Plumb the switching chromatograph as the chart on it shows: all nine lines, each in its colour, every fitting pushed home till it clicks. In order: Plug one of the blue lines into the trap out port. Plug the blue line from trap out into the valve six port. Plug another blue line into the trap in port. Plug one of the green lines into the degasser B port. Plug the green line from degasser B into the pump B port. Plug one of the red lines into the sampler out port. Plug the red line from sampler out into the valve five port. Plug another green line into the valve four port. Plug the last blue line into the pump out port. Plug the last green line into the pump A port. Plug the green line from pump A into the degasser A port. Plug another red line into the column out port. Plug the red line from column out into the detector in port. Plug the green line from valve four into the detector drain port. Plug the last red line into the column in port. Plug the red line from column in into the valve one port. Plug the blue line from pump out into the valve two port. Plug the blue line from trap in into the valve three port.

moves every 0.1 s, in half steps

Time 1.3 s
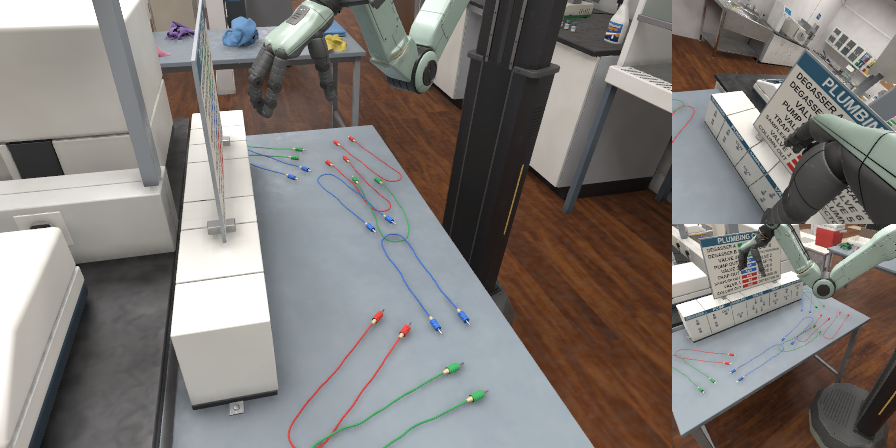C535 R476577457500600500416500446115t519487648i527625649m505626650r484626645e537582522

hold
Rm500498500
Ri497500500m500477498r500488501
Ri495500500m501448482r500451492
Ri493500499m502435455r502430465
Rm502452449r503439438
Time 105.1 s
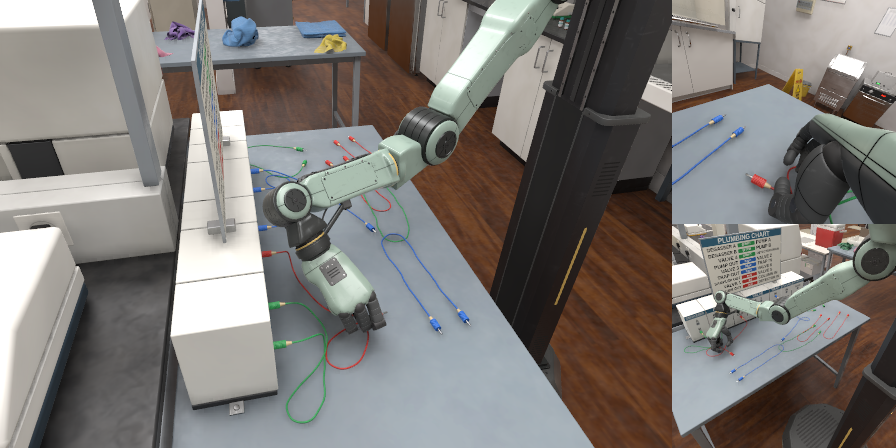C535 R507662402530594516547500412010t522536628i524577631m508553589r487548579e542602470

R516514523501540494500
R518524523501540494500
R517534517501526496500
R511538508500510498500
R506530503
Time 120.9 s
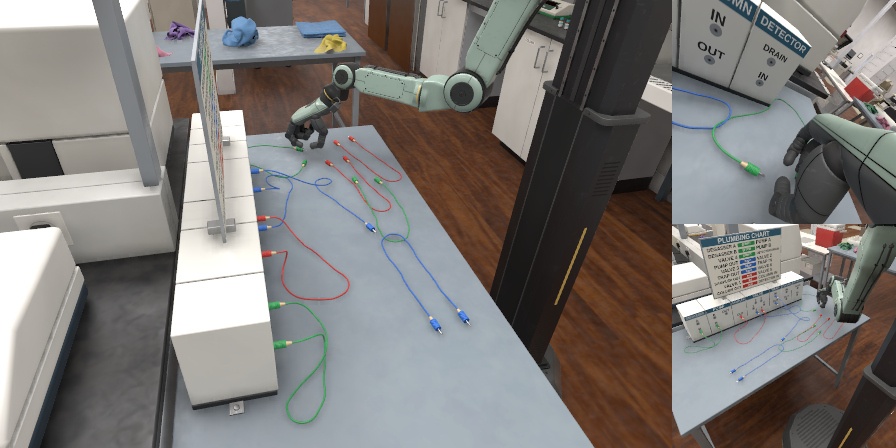C535 R471661576500600500404500526009t522537629i524576630m508553589r487548579e575596528

R496502487500496500500
R493508472500494500500
R491518458500492500500
R490528454500490500500
R494536464
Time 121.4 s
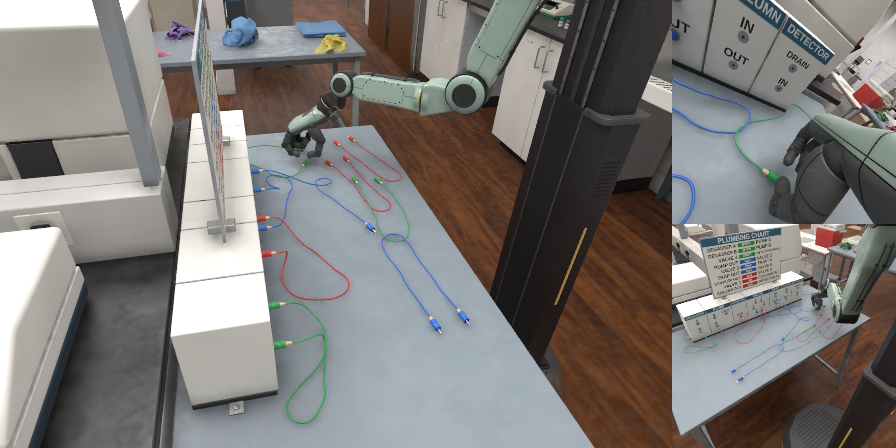C535 R469665567501600500402500520009t522537629i524576630m508553589r487548579e575596526

R497538481
R499530494
R500518500t500501500i500499500
R500508500t500505500i500495500
Ri500496501
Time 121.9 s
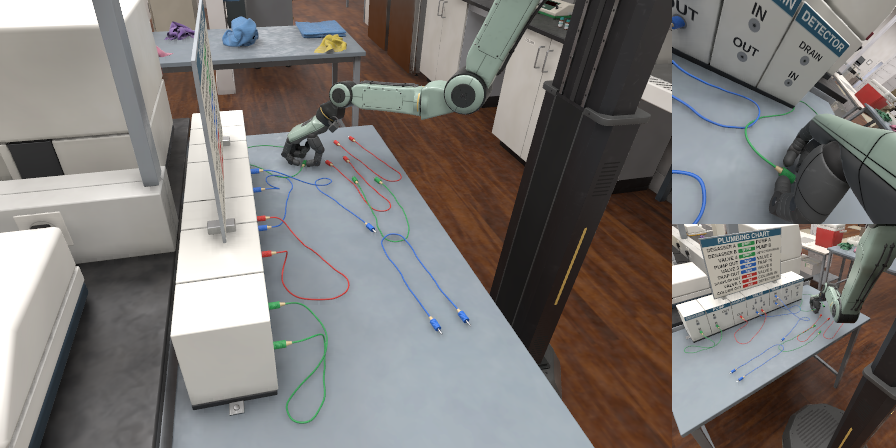C535 R469671566500600500402500520005t522539629i524573630m508553589r487548579e574596525

Ri500496501
Ri500496501
Rt500502500i500496501
Rt500498500i500499500
Rt500501498i500499499m500500499r500500499
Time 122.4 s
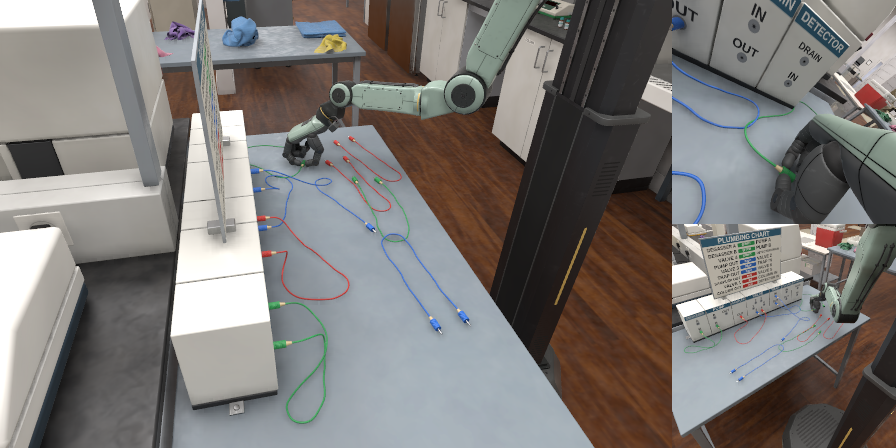C535 R469671566500600500402500520002t522540629i524570631m508553589r487548579e574596525

Rt501504497i501497497m500499496r500500496
Rt501506497i501496498
Rt501507497i501494497m500500496r500500496
R500496500t501507497m500500496r500500497
R502492500i501494497m500500496r500500497
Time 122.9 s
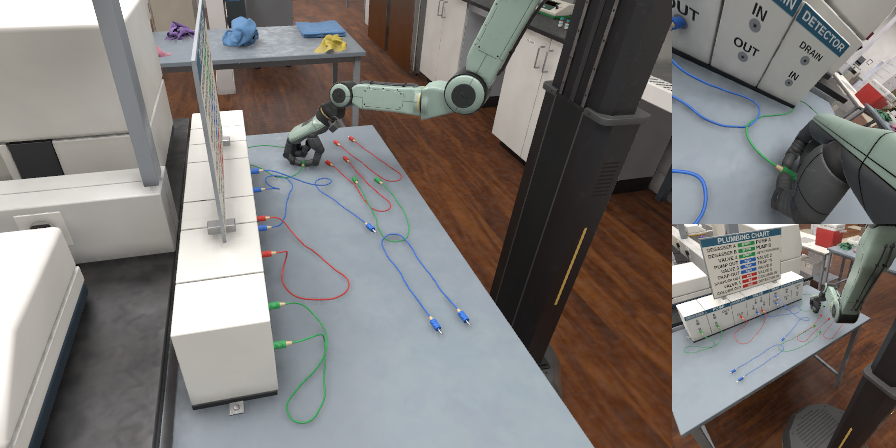C535 R469670565500600500402500520000t522542627i525569629m508552583r487548574e574596525

R504482501500502500500t501508497i501493497m500500496r500501497
R510478502496510497500m500500496r500501497
R521480506487526494500i501492497m500500496r500501497
R533484508482542489500m500500496r500501497
R543488510478554486500
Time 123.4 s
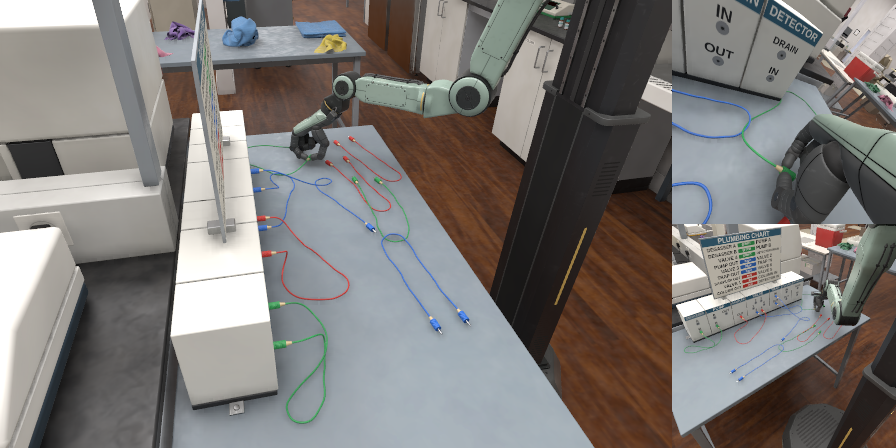C535 R475666566505599489410509542000t522543628i525568630m508552577r487550569e577597524

R551492511478560484500t502508497m500501498r500501498
R553494509481564482500
R551494509485566483500
R549496509488566486500
R549498509490568486500
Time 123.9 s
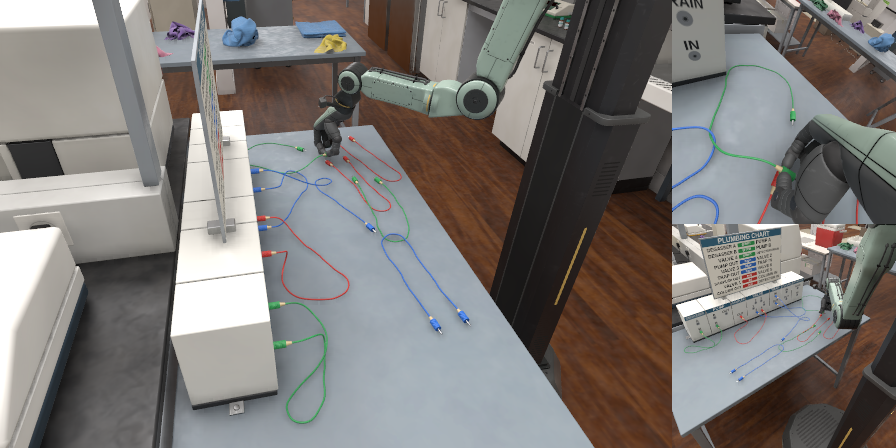C535 R489664568504595470452528583000t522543628i525568630m508553576r487551568e581598522

R549500509495568485500
R547500508498568486500
R543500508502568486500
R543502508506568487500
R543504508511568486500
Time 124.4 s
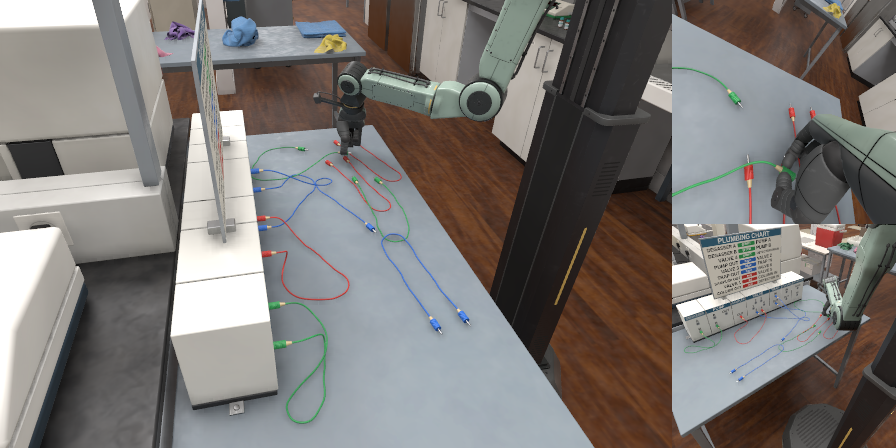C535 R501664570494596471516529594000t522543628i525568630m508553576r487551568e582598520

R541506507513566486500
R541506507517564485500
R542506505521562483500
R542508503525558484500
R538512501523550484500
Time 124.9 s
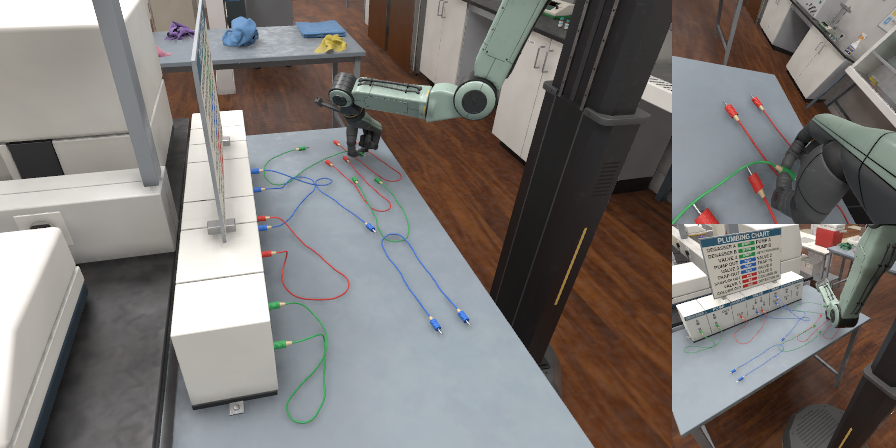C535 R513666573495600494569508572000t522543628i524568630m508553576r487551568e578598520

R528518501516532489500
R514520500509516493500
R506518499505508495500
R502512500t501505498i501494498r500501500
R500506500t500501500i500499500r500501500
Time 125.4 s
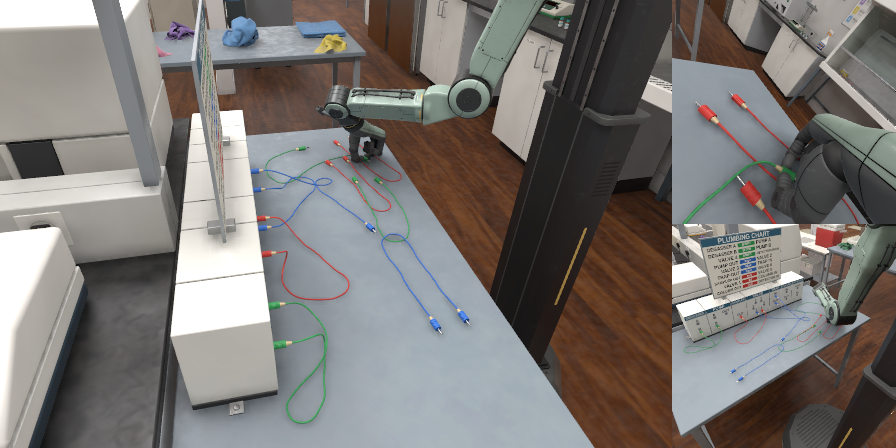C535 R516670573500600501577499564000t522543628i524568630m508553576r487551568e575597521

Rt500499500i500501500r500499500
R500502500r500499500
Rt500499500i500500499
R498500500t500498500i500501499
R498498500t501495500i500503499
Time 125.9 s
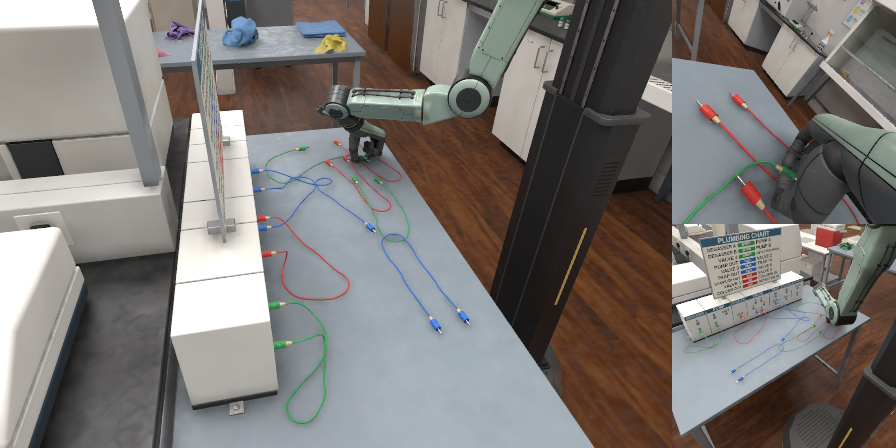C535 R516670573500600500577500564002t522541628i524571630m508553576r487550568e575597521

R500498500t501491501i499508500m500499505r500499504
Rt500491501m500498508r500499506
Rt500496501i499504501m500498509r500498509
Rm499500508r500499507
Rt500501500m499501506r500500505
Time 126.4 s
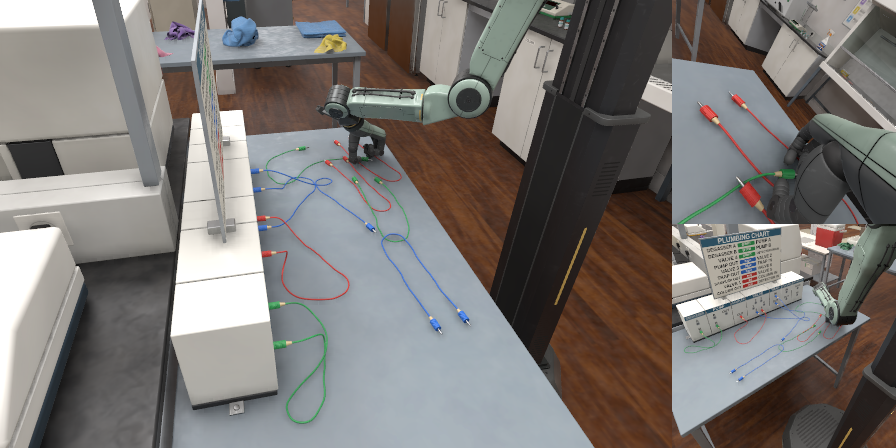C535 R516670573500600501577500564012t523533629i523578631m508551587r487548577e575597521

R500496500t499502500i500498500r500500503
R500486500t500501500m500501502
R500470500498498502500t500504499i501495498m500500499r500500499
R498452502494496501500t500502500i500499500m500500501r500500501
R495448503486488500500t500502499i500497499m501500500r500501500
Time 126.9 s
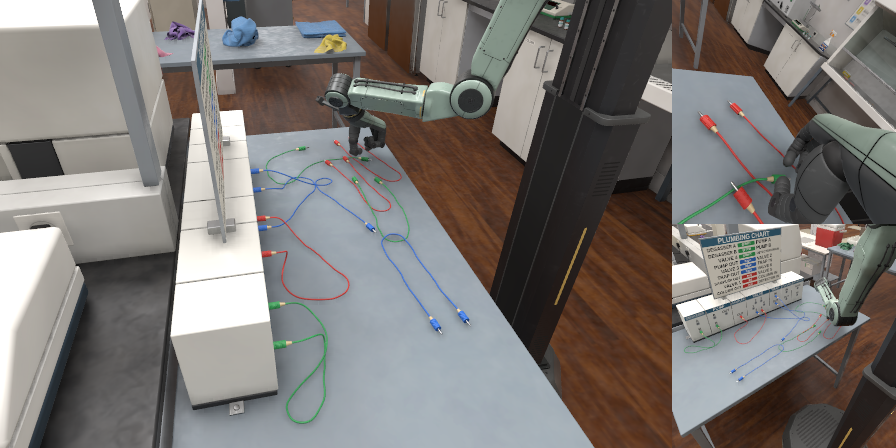C535 R516662574499600497575502566008t522537628i524575630m508552589r487548579e576597521

R492460509470474499500t500500501i500502501m500500501r500500501
R490476512458462499500
R489484514453452500500
R489488514453446504500
R494490511454444506500
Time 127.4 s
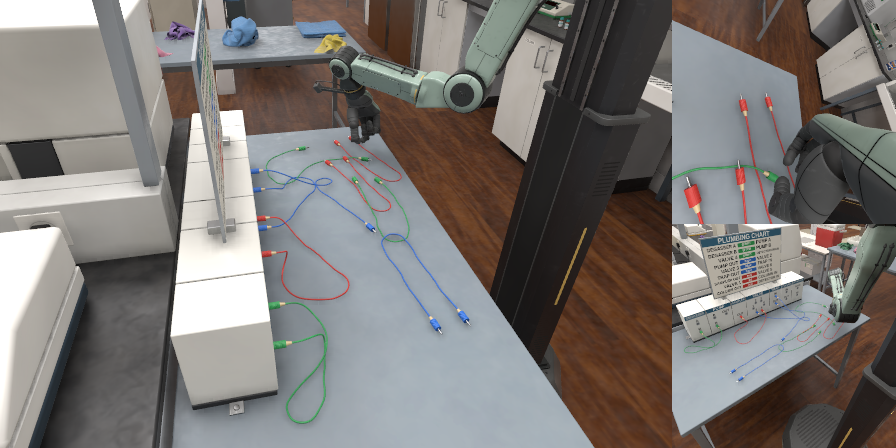C535 R514656575507592463547530583008t522537629i524576631m508552589r487549580e574596527

R497492508456442507500
R497492508460440509500
R499494506461440514500
R499494506463440516500
R499496506465438516500
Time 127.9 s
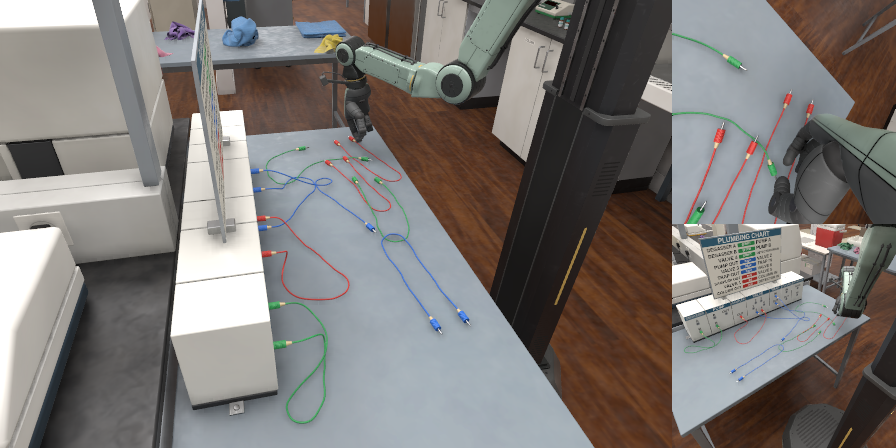C535 R514654576530573438490567574008t522537629i524576631m508552589r487549580e571594535

R499496504466438518500
R500496502468440523500
R498496502471440525500
R500496502473438528500
R500496502474440532500
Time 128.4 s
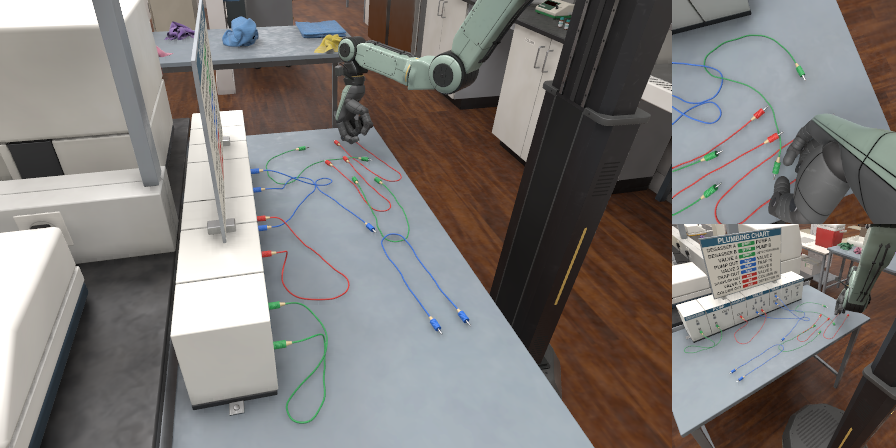C535 R515652577551565443440574531008t522537629i524576631m508552589r487549580e568590543

R497498504476442534500
R495498503477442537500
R495500503481442541500
R493500505482444544500
R493498507484448546500
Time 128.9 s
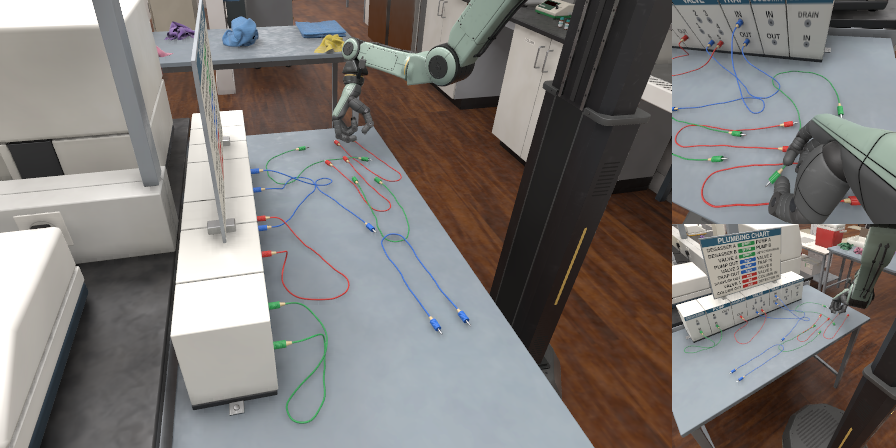C535 R513652578552575459415546477008t522537629i524576631m508552589r487549580e566587549

R493498507487450549500
R492502509491452551500
R490504508493454552500
R490512508494462546500
R493528505496474534500
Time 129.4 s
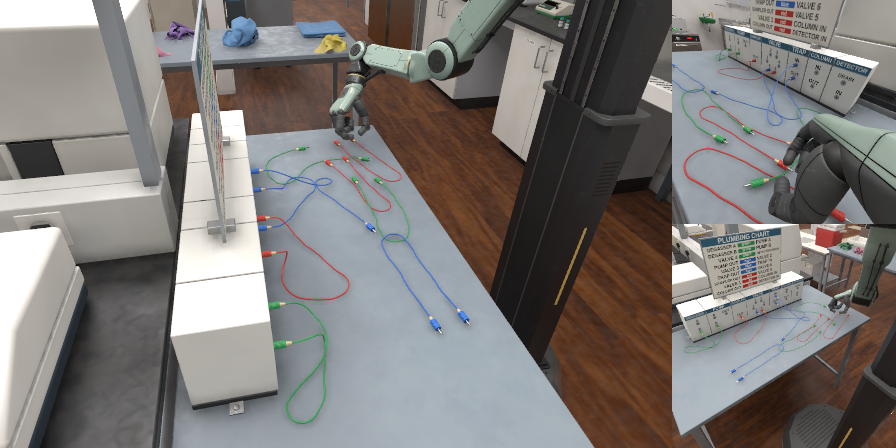C535 R510654581530591470419508441008t522537629i524576631m508552589r487549580e567585554

R495534503499486520500
R498530502501494508500
R500520500
hold
hold
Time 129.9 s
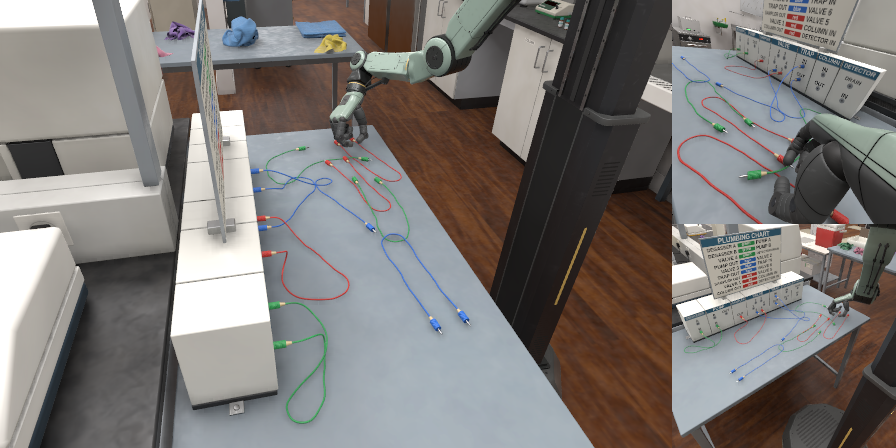C535 R509661581524593471423500436008t522537629i524576631m508552589r487549580e566584556

hold
hold
R503500494500490500500t500498500i499501500
R508502487500476500500
R512502478500460500500
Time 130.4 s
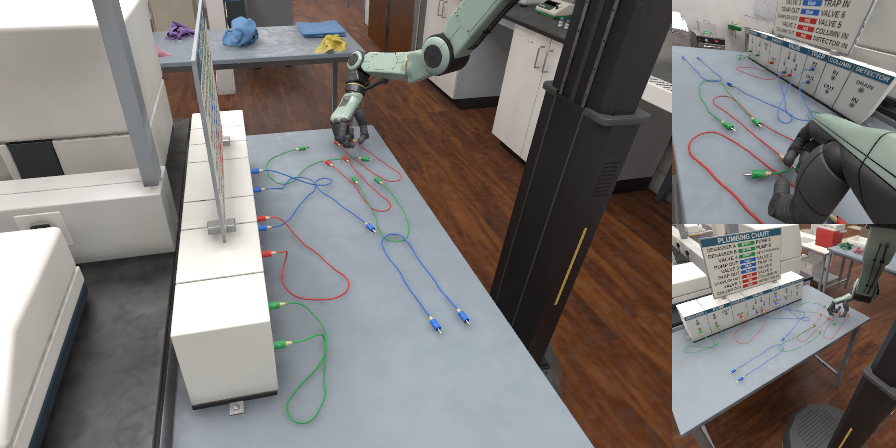C535 R510661580526593474429500430010t522535629i523577631m508552589r487549580e564583556

R518504469500448500500i500501500
R520508467500446500500
R517516473500452498500
R509528483500468498500
R503538492498486498500
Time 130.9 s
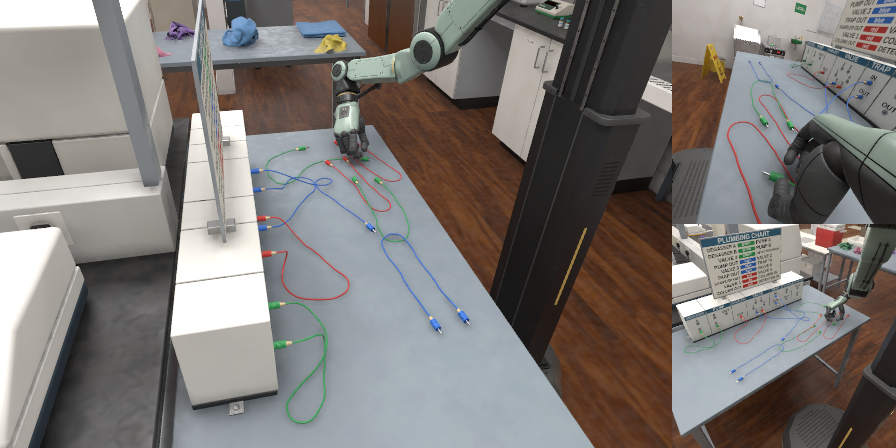C535 R515665574535593487465500406011t522535629i523578631m508552589r487549580e557580556

R502532498498496500500
R500518500t500502500i500498500
R500510500t500505500i501495500
hold
Ri501495500
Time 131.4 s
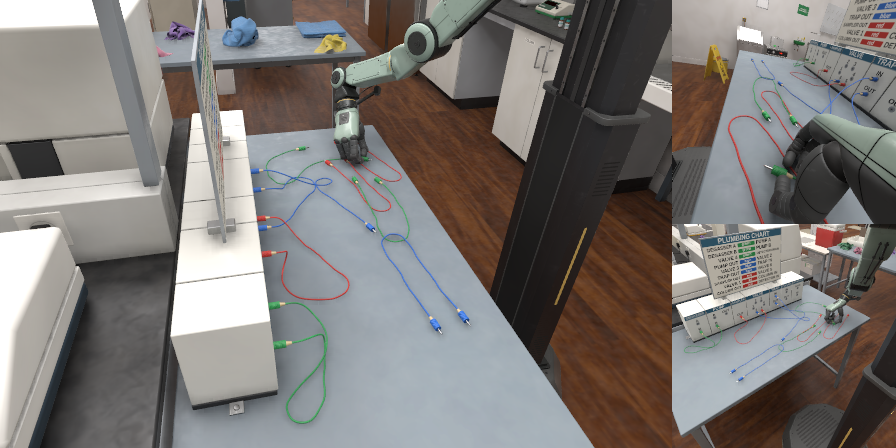C535 R515670573535593487467499406005t522539629i524574631m508552589r487548579e553576559

Ri500495500
Ri500495500
Rt500501500i500495500
Rt500503500i501495500
Rt500504500i501494500
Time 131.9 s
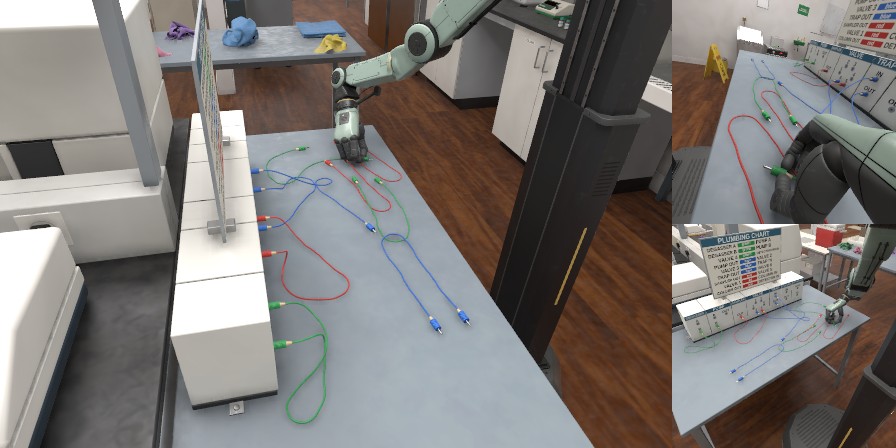C535 R515670573535593487467499406000t522541629i525567632m508552589r487548579e553576559

Rt500501499i500498499
Rt500503497i500497497m500500498r500500498
Rt501506496i501494495m500500496r500500496
R502498500t501509496i502492495
R500492500t501509496m500500496r500500496
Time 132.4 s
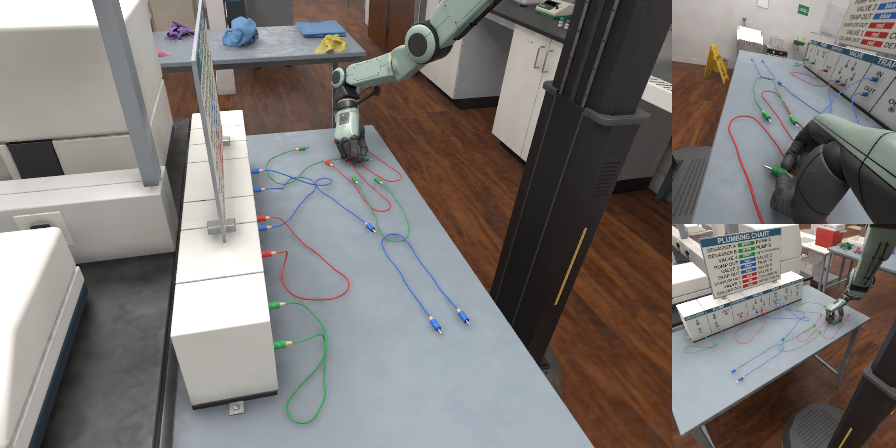C535 R515670573535593487467500406000t523541628i525567631m508552586r487549576e553576559

R500484500t501509497m500500496r500500497
R500474500t500505498i500495497m500500496r500500497
R500464500497502495500i500495498m500500496r500501497
R498456502491502492500m500500496r500501497
R498462502491500492500i501494497r500501497
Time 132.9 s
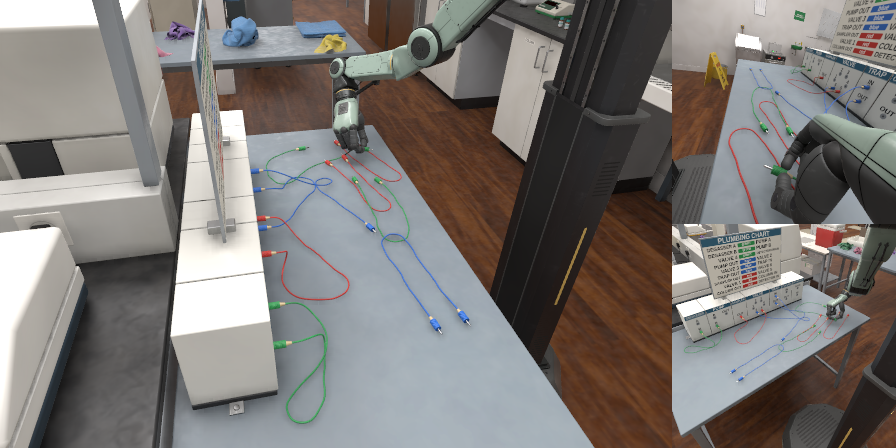C535 R515661574538591483466497406000t522542628i525567631m508552579r487550571e555578557

R498474502495500493500t501506497i501493496m500501497r500501497
R498488500t501505498i501494497
R500496500498500500500t501504499i501495498m500501498r500501498
R502498498498500500500r500501499
Rm500501499
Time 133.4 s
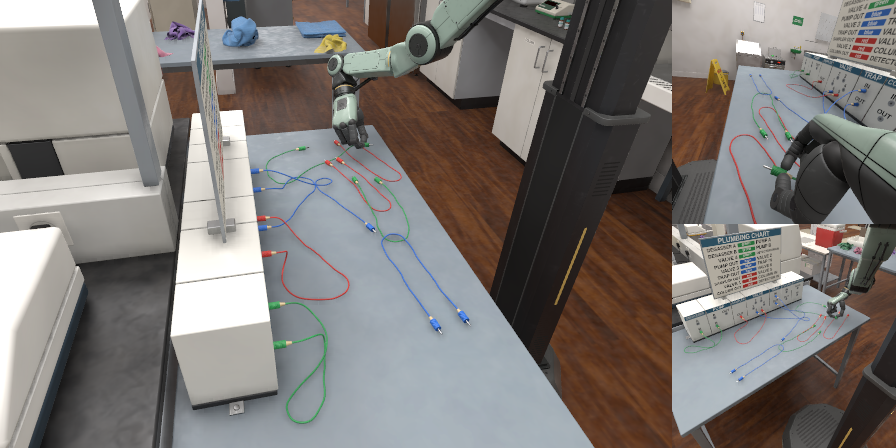C535 R515658574540590482466496406000t523541629i525566631m508553576r486551568e554577558

hold
hold
hold
R500500500
R498500502502502500500
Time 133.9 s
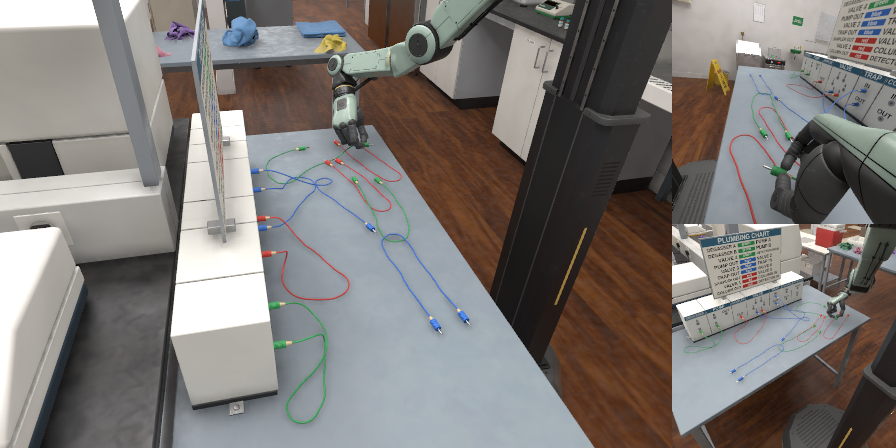C535 R515658574540590482465496406000t523541629i525566631m508554576r486551568e554576559

R493496505508504499500
R488492510515510496500
R480486513523516494500
R475478516532522493500
R475476514536526492500t501506497i501495496
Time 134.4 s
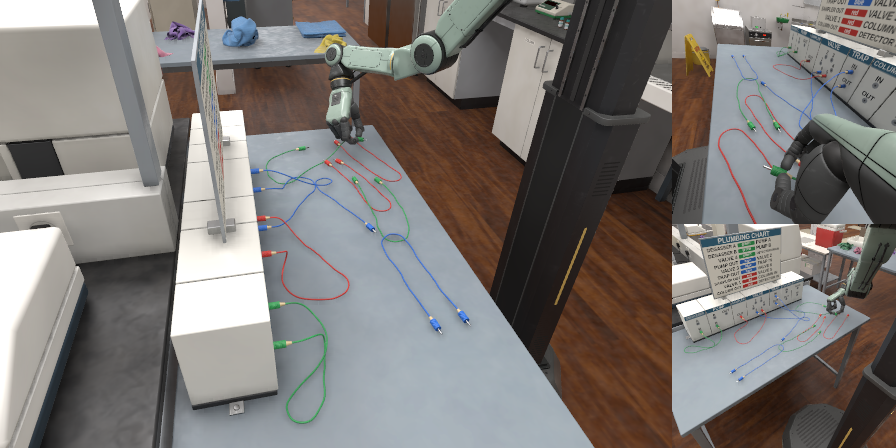C535 R510655577542591493455514412000t523541629i525566631m508554576r486551568e557581553

R479474506538532494500i501494496
R482472501537536496500t501508496i502493495
R489470492535538496500t501509496i502491495
R497468483531544495500
R501468474531548497500
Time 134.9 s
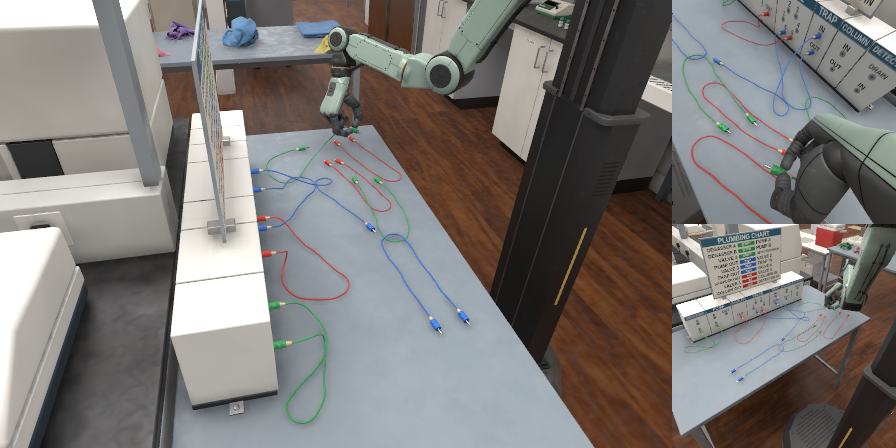C535 R507646576547588507427544448000t523542629i525567631m508554576r486551568e565590541

R504468466530554501500
R508468457528560503500
R509470451526564504500
R505474448521566506500
R499476445517566507500
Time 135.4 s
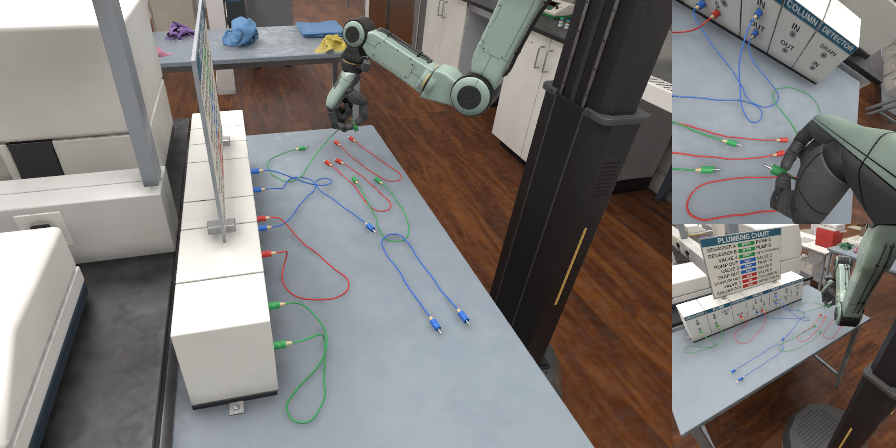C535 R508638564546589500411546509000t523542629i525567631m508554576r486551568e578597525

R492480444514564511500
R484484442512560512500
R478488439510558514500
R473492436507556517500
R467496435507552519500
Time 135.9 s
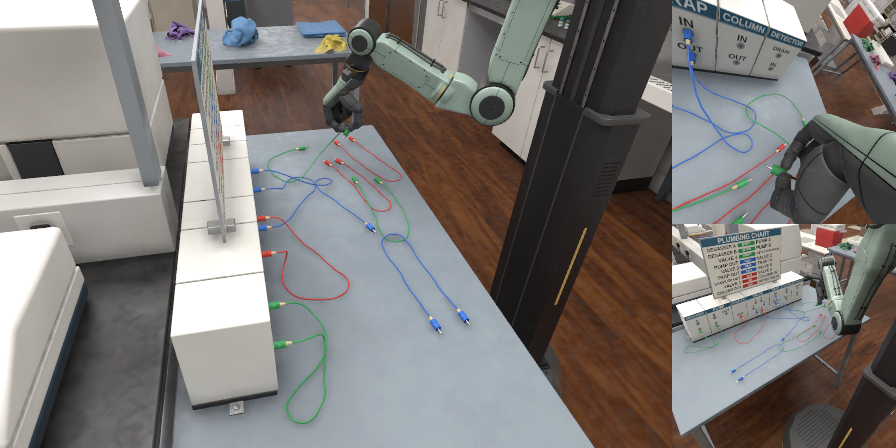C535 R502634547529595488426530560000t523542629i525567631m508554576r486551568e587599516

R459498432505550519500
R454504427504548521500
R448506424504544523500
R445510417502542525500
R441514410501542527500
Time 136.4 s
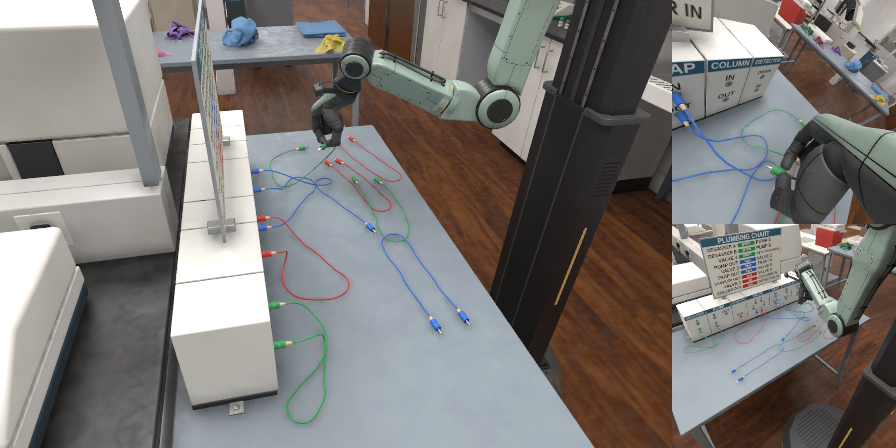C535 R487636525502599485454514587000t523542629i525567631m508554576r486551568e586599512

R440518404501538527500
R440518402501534527500
R447522399501530527500
R453524398501526527500
R458528403502522525500
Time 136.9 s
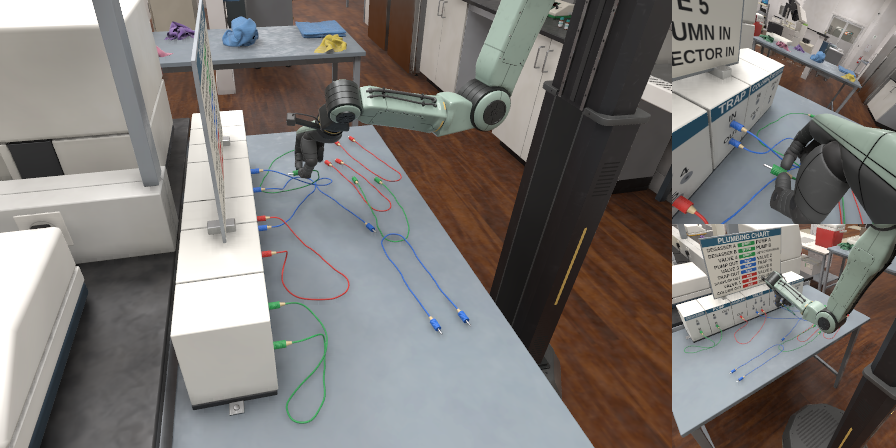C535 R471642498474596492479503598000t523542629i525567631m508554576r486551568e577597504

R461530412502520523500
R463534435501514516500
R460536463498506510500
R468530484
R479518494
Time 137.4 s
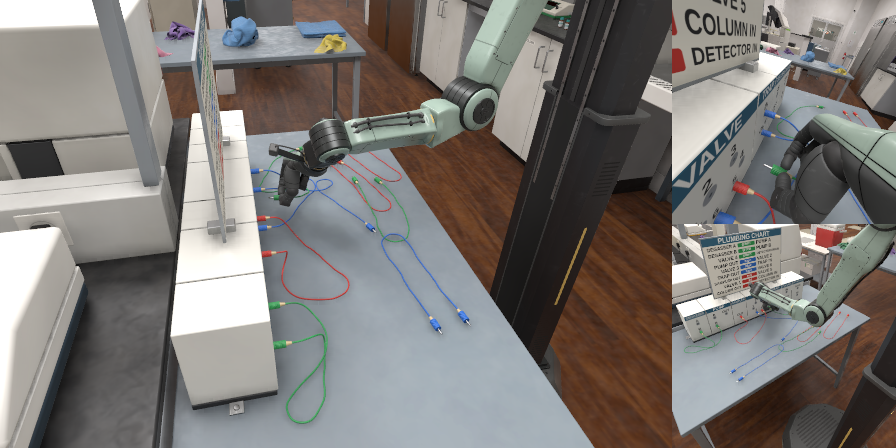C535 R461650486464593496488500599000t523542629i525567631m508554576r486551568e567593496

R490508500
hold
Rt501505498i501494497r500501499
Rt500504499i500495498
hold
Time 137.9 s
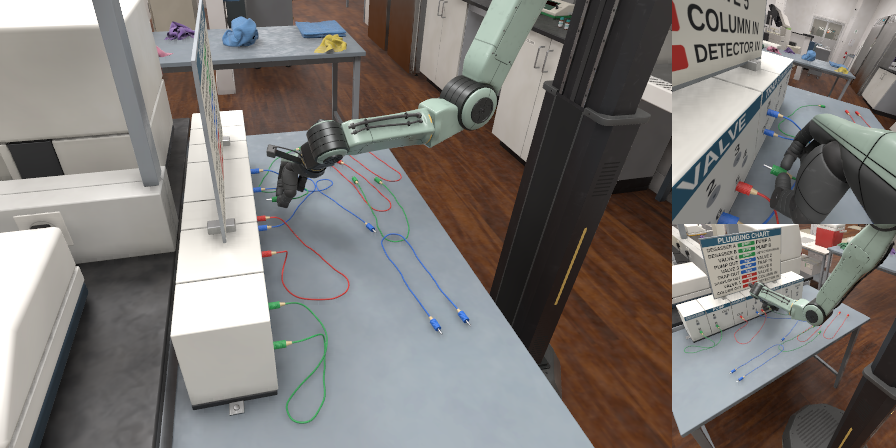C535 R460651486464593495487501599000t523542629i525567631m508554576r486552567e566593496

R494500499500498500500
R489500496502496500500r500500501
R481500495502492498500
R475500494500490498500
R475500494500492498500
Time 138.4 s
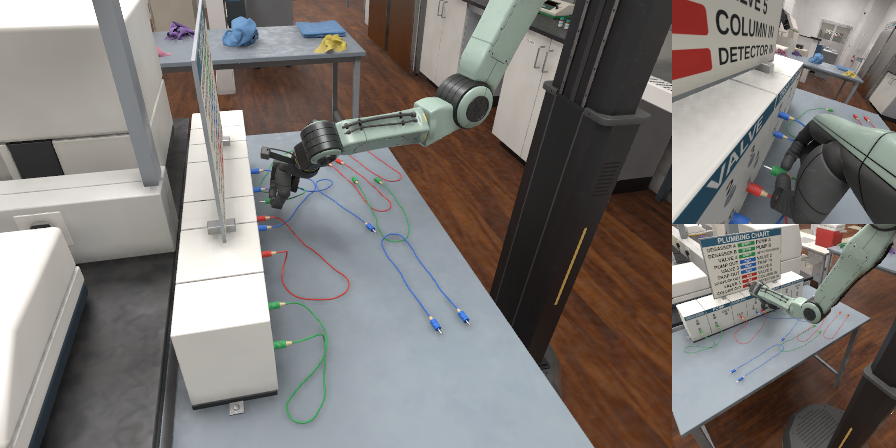C535 R456651484465593494482500598000t522541629i525567631m508554576r486552568e563592495

R482500497
R486498498
R488498498
R492500499
R494500499
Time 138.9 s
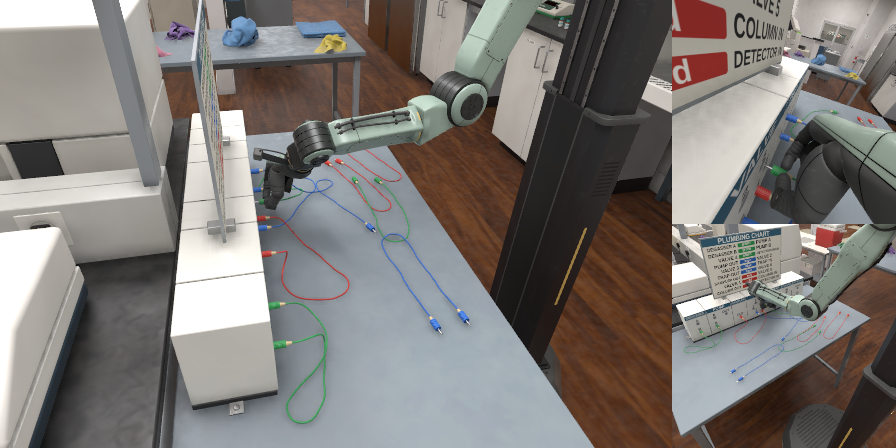C535 R452651484466594494481500598000t522542629i525567631m508554576r486552568e559590494

Rt501504498i501495497
Rt501505497i501494496
Rt501506497i501493495
Rt501508497i501492495
Rt502509496i502491494
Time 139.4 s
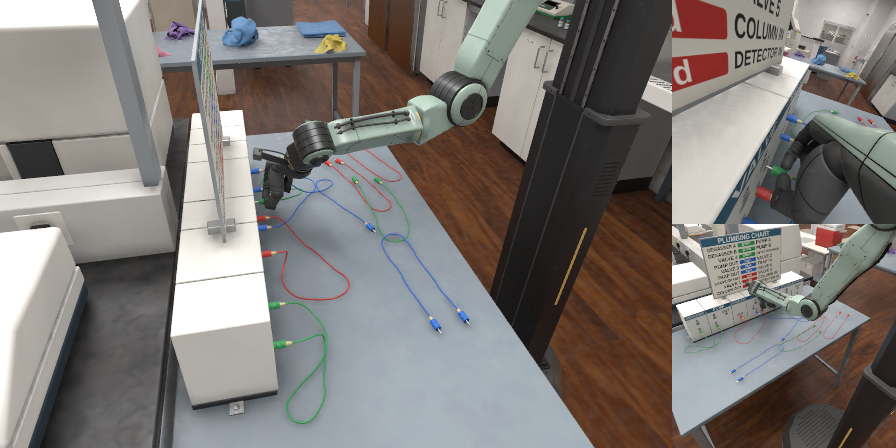C535 R452651484465594493481500598000t522542629i525567631m508554576r486552568e559590493

R498498500500496500500t502516492i503485490m500499501r500499501
R498498500500492500500t504522488i505479486
R494498497i504479485
R489498494t503523487i504477484m500501500r500500499
R483498491m500501499
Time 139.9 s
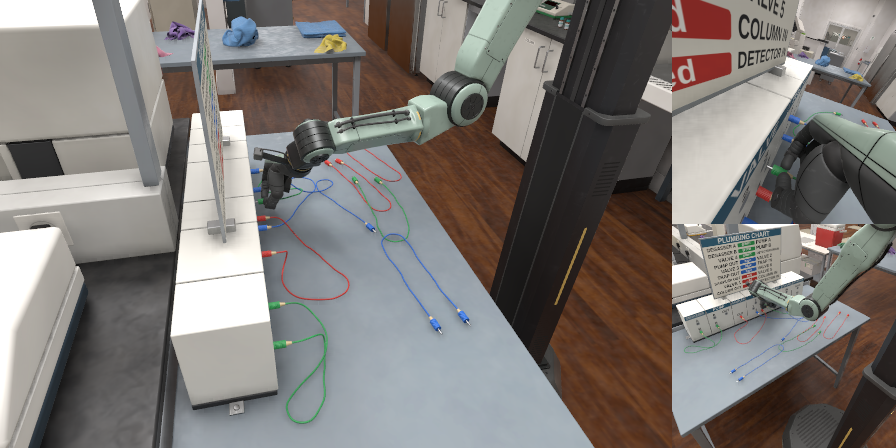C535 R451651484466594492477500597000t522543629i525567631m508554577r486551568e559590494

R477496490
R477496490500498502500
R475496492
R477498492
hold
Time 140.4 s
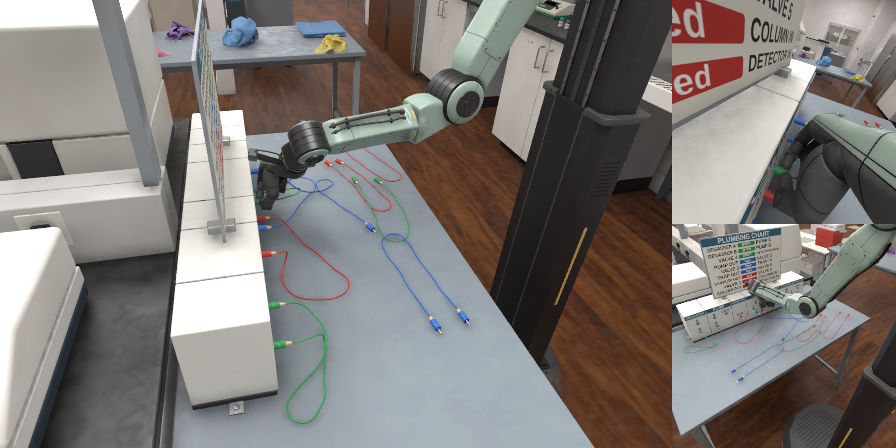C535 R448651483466594492477500597000t520543628i525567632m508554576r486551567e557589493

hold
Rt503514493i503485491
Rt500502499i500497499
Rt500499500i501500500
Ri500501500
R495500495t501499500
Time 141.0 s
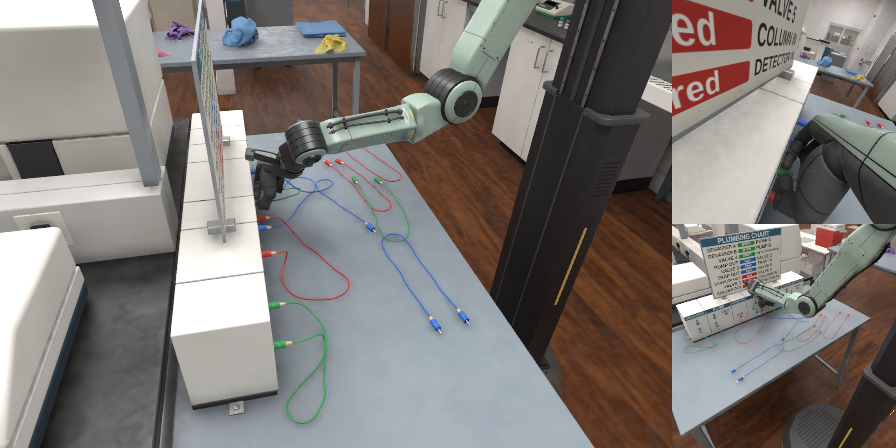C535 R447651482465593492477500597000t520542628i525568632m508554576r486551567e556588492

Rt501498500i500501500
Rt501495500i500504500
Rt501495500i499508499m500499506r500498505
Rt501497500i499508498m500499507r500499506
Rt501500500m500500507r500499506
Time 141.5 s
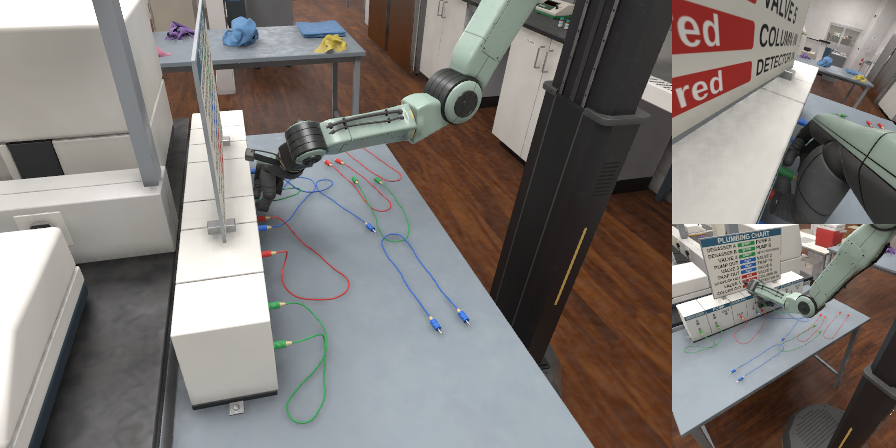C535 R447651482465593492477500597008t521537628i524576630m508553582r487550572e556588492

R502500502m500500507r500499507
R504500503m500499506
R506500501i500499500m500499505r500499505
R508498501i500497500
R512492502
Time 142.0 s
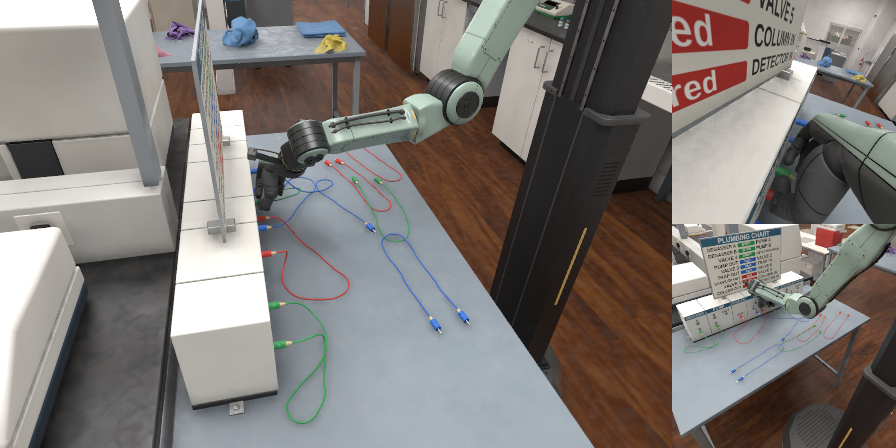C535 R448650482465593492477500597007t522538628i524576630m508552589r487549580e557589493

R520482503m500500501
R528468505t501498500i500501500
R540456503500498500500
R554458493498490500500t500499500
R568472473496478499500
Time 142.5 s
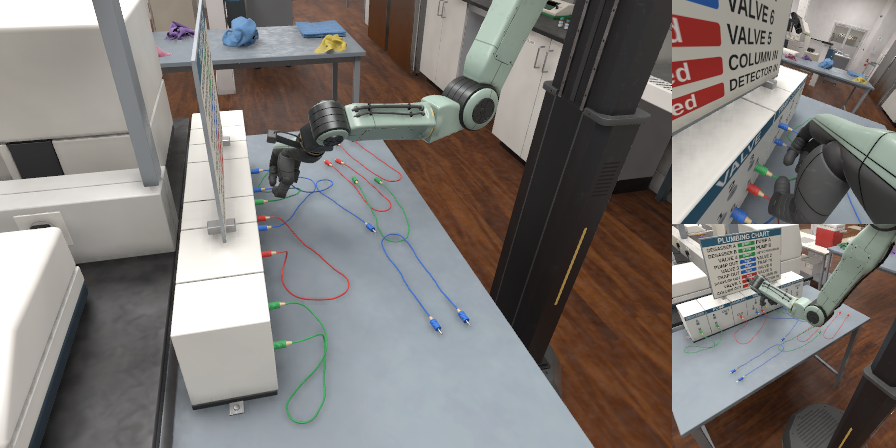C535 R459641481466593489471501596009t522537628i524577630m508552590r487549580e567593496

R581486455496468499500
R589498442496460497500
R592506437496456497500
R594510437496454497500
R596512438497452495500
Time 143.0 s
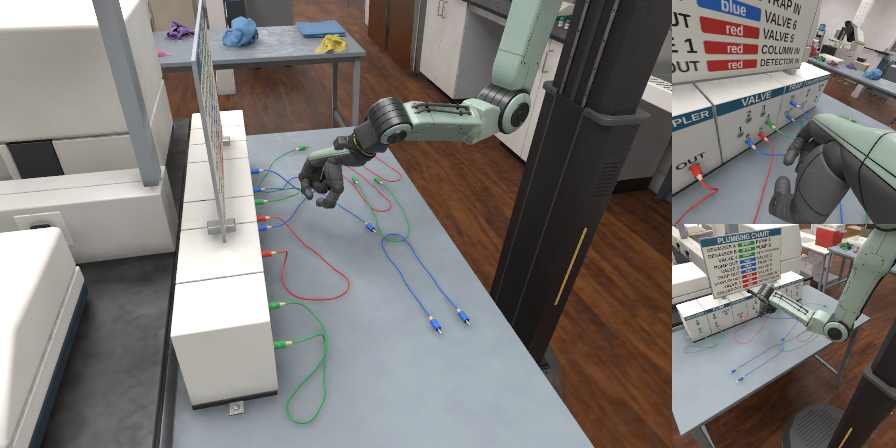C535 R484641465475593475437504578008t522537628i524577630m508552590r487549580e589600505

R594512437499452494500
R595514435499450494500
R593516435499450494500
R593516435501450494500
R593516433501448494500
